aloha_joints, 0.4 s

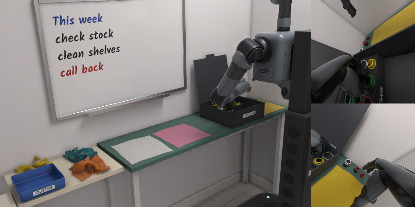R joints -2 -9 22 135 7 -95 -23, 424 -362 196, 0 0 -100, 100 0 0, 96, tips 17 -13 122, 29 106 123, 6 107 125, -18 107 121. L joints 27 17 -69 98 -2 -60 29, 472 -112 76, 24 12 -96, -64 77 -6, 20, tips 17 -21 124, 26 -71 125, 6 -44 75, -13 -40 67. Torso joints 718. Base. Camera -890 1463 740, 78 -54 -30, -58 -81 -5
[0.469, 0.290, -1.200, 1.705, -0.033, -1.052, 0.503, 0.21, 0.017, -0.021, 0.124, 0.026, -0.071, 0.125, 0.006, -0.044, 0.075, -0.013, -0.040, 0.067, -0.033, -0.164, 0.381, 2.349, 0.121, -1.665, -0.394, 1.00, 0.017, -0.013, 0.122, 0.029, 0.106, 0.123, 0.006, 0.107, 0.125, -0.018, 0.107, 0.121, 0.718, 0.000, 0.000, 0.000]

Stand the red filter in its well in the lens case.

[0.390, 0.236, -1.111, 1.763, -0.064, -1.120, 0.390, 0.21, 0.017, -0.021, 0.124, 0.025, -0.070, 0.125, 0.006, -0.044, 0.075, -0.013, -0.040, 0.066, -0.034, -0.164, 0.380, 2.349, 0.121, -1.664, -0.395, 1.00, 0.017, -0.013, 0.122, 0.029, 0.106, 0.124, 0.006, 0.107, 0.125, -0.018, 0.107, 0.121, 0.718, 0.000, 0.000, 0.000]
